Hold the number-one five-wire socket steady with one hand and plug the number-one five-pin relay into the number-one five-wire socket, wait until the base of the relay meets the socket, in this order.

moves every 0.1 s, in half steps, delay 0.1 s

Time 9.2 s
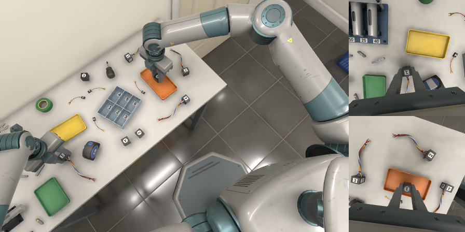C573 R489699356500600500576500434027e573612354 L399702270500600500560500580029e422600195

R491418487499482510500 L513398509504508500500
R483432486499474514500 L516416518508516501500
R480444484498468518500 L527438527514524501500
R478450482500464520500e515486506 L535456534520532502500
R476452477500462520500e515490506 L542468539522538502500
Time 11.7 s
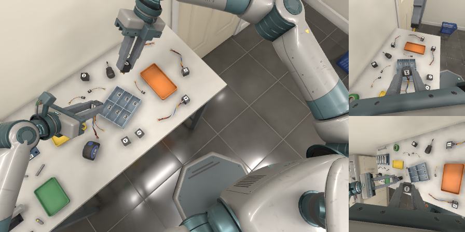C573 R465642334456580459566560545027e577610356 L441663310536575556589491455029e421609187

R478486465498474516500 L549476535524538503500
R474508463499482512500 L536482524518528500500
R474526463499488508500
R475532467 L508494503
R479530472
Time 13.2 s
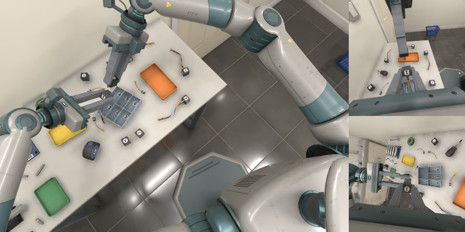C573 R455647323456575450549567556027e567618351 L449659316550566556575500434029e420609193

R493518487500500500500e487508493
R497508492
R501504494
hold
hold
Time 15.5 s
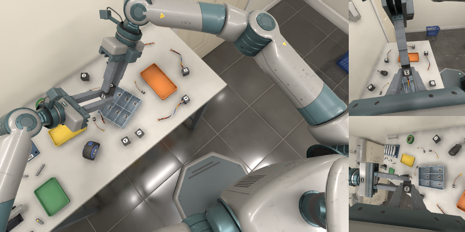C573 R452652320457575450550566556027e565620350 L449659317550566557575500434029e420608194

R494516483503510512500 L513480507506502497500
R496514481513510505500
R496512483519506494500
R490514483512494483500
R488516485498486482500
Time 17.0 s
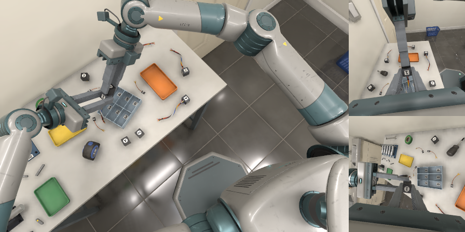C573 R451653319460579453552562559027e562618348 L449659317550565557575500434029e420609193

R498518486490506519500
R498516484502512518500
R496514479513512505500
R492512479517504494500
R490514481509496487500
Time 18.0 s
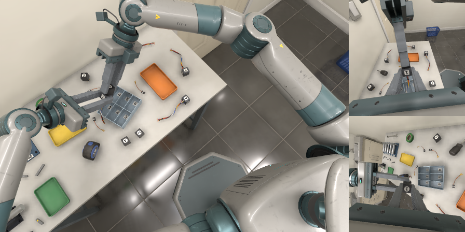C573 R451654319459576449550565557027e562620348 L449659317550566556576499434029e420609194

R496514481506506505500
R494514481506502499500 L513478505
R492514483504498496500
R492516485500496496500
R494516485498498498500
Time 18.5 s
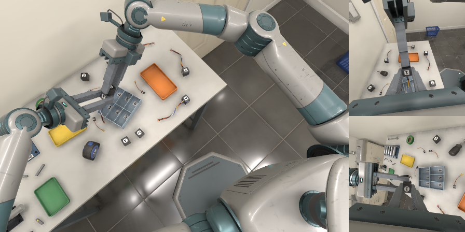C573 R451653319456576452550566556027e565620350 L449659317550565557575500434029e420609194

L513480507
R497510488500500502500 L512484503504502498500
R501504492 L508490499502500500500
R503498494 L504496496500500502500
R506494499500500500500 L501500494498500504500
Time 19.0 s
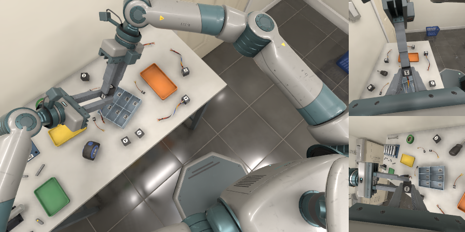C573 R451653319457575451550566556027e564620350 L449659317550566556575499434029e420608194

R506494501 L501502494
hold
hold
hold
R502498500 L504496498500500502500
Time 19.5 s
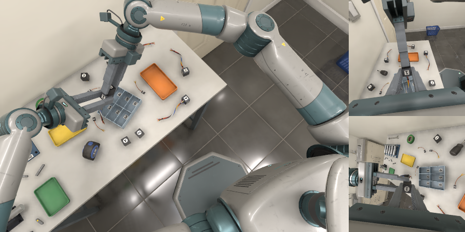C573 R451653319456575450550566556027e565621350 L449659316550566556575500434029e420608193

R500502496e491496491 L506492503502500500500
R499506494e491498491 L508488505504502498500
R497510492 L511484507506502497500
R495512489 L511482507
R495514487 L513480507506500497500
R494516485496498502500 L513480507
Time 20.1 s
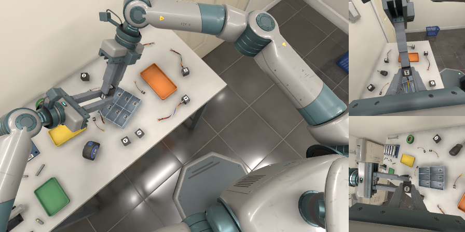C573 R451654319457575451550566556027e564620350 L449659317550566556575499434029e420609194

R494516485492498501500 L515478508
R494516485495502506500
R496516483501506510500
R494514483510508505500
R494514483515504496500
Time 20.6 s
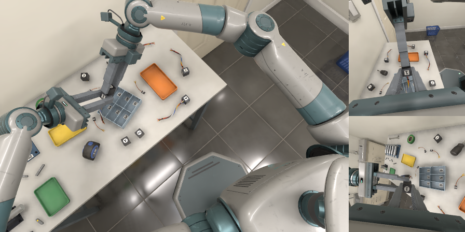C573 R451654319455574450549568555027e566621351 L449659317550566556575500434029e420608194

R492514483509496487500 L513478507
R490516483499490486500
R492518485490492495500
R495518487485496504500
R497516488491502509500
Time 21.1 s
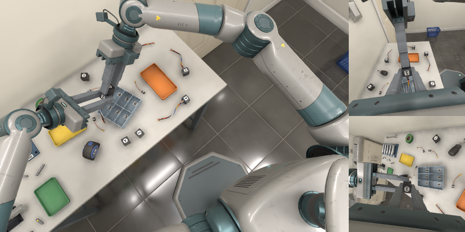C573 R451654319459577451551564557027e563620348 L449659317550566557576498435029e420608194

R498514486499506510500
R496512481506506503500
R494512481508502497500
R492514483505498494500 L512480505507500495500
R494516485500496496500
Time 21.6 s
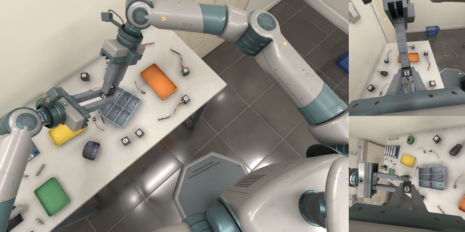C573 R451654319456576452550566556027e564619350 L450659317550565557575500434029e420609193

hold
R497514488498500502500
R499508488 L512484503504502500500
R501502492 L506490499502502502500
R503498494 L502496496500502502500
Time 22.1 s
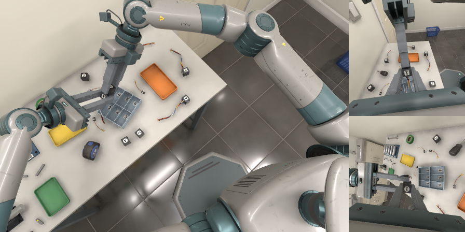C573 R451654319456575451550566556027e565620350 L450659317550566557575499434029e420609194

R506496499 L501502494498502504500
R506494501 L501504494
hold
hold
R506494501500498498525 L502500496
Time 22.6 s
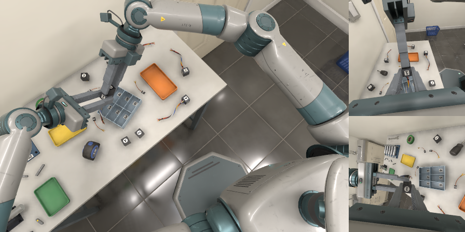C573 R451654319456575451550566556027e565620350 L449659317550566556575499434029e420609193

R506496501 L502498498500500502500
hold
R506494501
R517472514 L497500494498494500500
R531448531 L489504487494488499500
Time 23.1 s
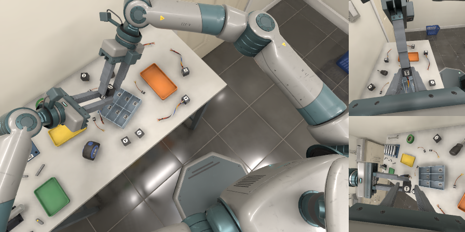C573 R451653319457575450550566556052e565620350 L449659316549567556575500434029e420608193

R544432545 L480510478488480499500
R549428547 L473512473484474498500
R549430545 L465516466478468498500
R545436545 L460518462476462497500
R533456532 L456518459474460497500
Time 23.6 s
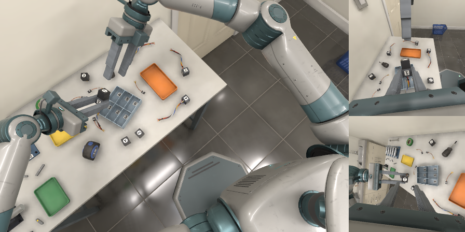C573 R459641327456575450550566556052e570614353 L444661312542571557584494446029e421609189

L456520459474460499500
L456520459474460499500
R504498498 L456520457474460499500
L456520455476458497500e503504486
L456520455476458497500
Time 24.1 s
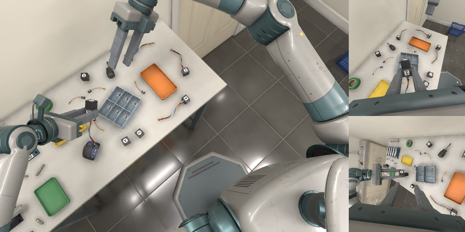C573 R463636332457575450550566556052e573611354 L434666304526581553596485476029e422609183

L456520455476458497500
L456520455474460499500
L458518455474460499500
L459518453474460499500
L459518453474460497500
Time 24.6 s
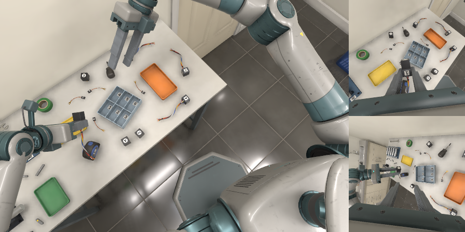C573 R463636331457575450550566556052e573611354 L424671294513589543598481509029e423608180

L459518453474460497500
L459518453474460497500
L459518453474458499500
L459518453476458499500
L461518452474460499500
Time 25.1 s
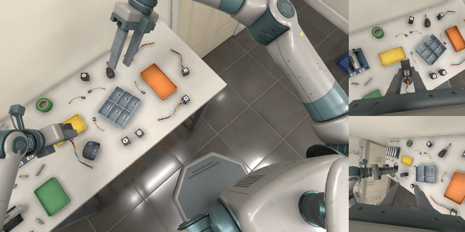C573 R463636332457575450550566556052e573611354 L414676285504596528590484542029e424603182

L461518452476460497500
L463518452474460497500
L463520454476460499500
L466526456478464500500
L474540465482470500500
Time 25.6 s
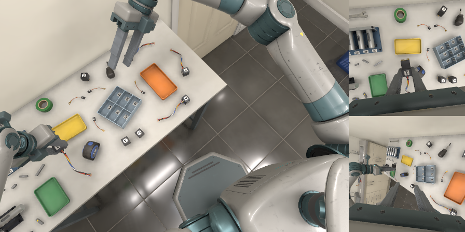C573 R463636331457575450550566556052e573611354 L405680275500599510572493569029e425596186

L481556472486478499500
L488574483490486499500
L495584489
L498582496
L502574496
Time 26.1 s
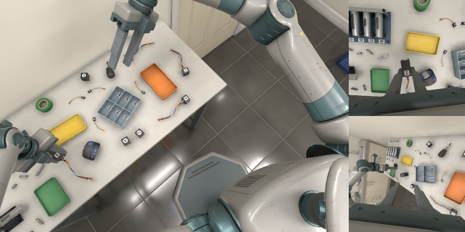C573 R463636332457575450550566556052e573611354 L401694269500600500560500580029e424597193

L502560498
L504546498
L504526498
hold
L502500498
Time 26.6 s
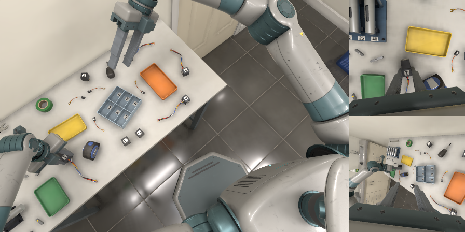C573 R463636332457575450550566556052e573611354 L401707269500600500560500580029e422602195

hold
hold
L502498500500498500515
L502496500500498500511
hold
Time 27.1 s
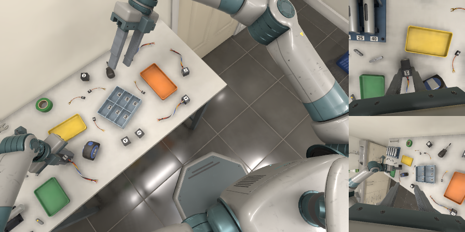C573 R463636332457575450550566556052e573611354 L401708269500600500560500580041e422602195

hold
L502486498
L502466498
L504442498
L504422498
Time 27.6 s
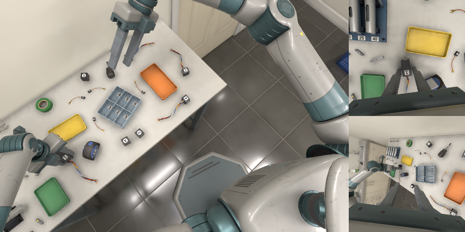C573 R463636332457575450550566556052e573611354 L400706269500600500560500580040e422601195

L504410498
L502400498
L502414498
L504444498
hold
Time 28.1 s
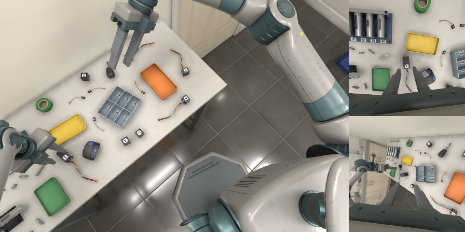C573 R463636332457575450550566556052e573611354 L400688269500600500560500580040e425596191

hold
L502498498
hold
hold
hold
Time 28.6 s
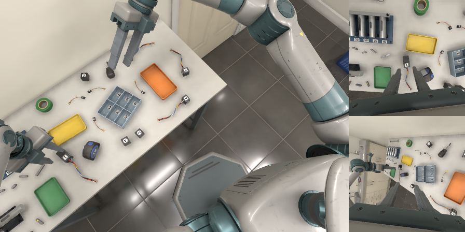C573 R463636332457575450550566556052e573611354 L401685269500600500560500580040e425594191

hold
hold
hold
hold
hold
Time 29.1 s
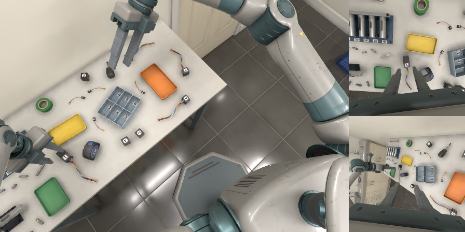C573 R463636332457575450550566556052e573611354 L401685269500600500560500580040e425594191

done
